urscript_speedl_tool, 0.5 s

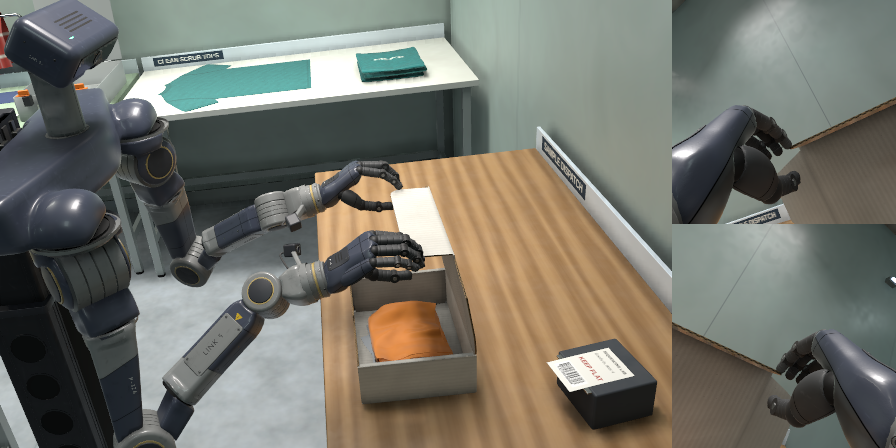R 59 587 948, 90 42 13, 43 -90 -8, 29, tips 15 25 124, 21 69 126, 4 69 125, -13 69 122, -27 71 110. L 48 587 1209, 91 42 -4, -42 90 -12, 29, tips 15 -25 124, 21 -70 126, 4 -69 125, -13 -68 121, -27 -70 110. Base. Camera 860, -5 47 88, 99 10 0

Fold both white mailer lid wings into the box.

speedl(in_tool([-0.094, 0.017, 0.025, 0.47, 0.29, 0.39]), a=5) # right
rq_move(180) # right
set_thumb([0.000, 0.000, 0.000]) # right
set_index([0.000, 0.000, 0.000]) # right
set_middle([0.000, 0.000, 0.000]) # right
set_ring([0.000, 0.000, 0.000]) # right
set_little([0.000, 0.000, 0.000]) # right
speedl(in_tool([-0.094, -0.020, 0.027, -0.49, 0.31, -0.39]), a=5) # left
rq_move(179) # left
set_thumb([0.000, 0.000, 0.000]) # left
set_index([0.000, 0.002, 0.000]) # left
set_middle([0.000, 0.000, 0.000]) # left
set_ring([0.000, 0.000, 0.000]) # left
set_little([0.000, 0.000, 0.000]) # left
set_base([0.000, 0.000, 0.000])
